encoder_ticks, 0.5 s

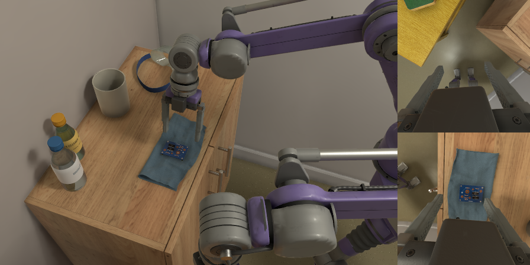R joints 32 28 103 16 81 -81, 484 -445 905, 13 15 -98, 73 -68 0, 80. L joints -21 38 81 -3 82 21, 565 -46 974, 0 0 -100, 0 -100 0, 80. Torso joints 271. Camera 680 132 1686, -24 -56 -79, -92 38 1
2415,2366,3225,2230,2970,1122,80,1810,2475,2973,2013,2981,2289,80,271

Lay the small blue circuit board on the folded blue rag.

2415,2314,3183,2231,2971,1122,80,1810,2474,2973,2013,2980,2289,80,271
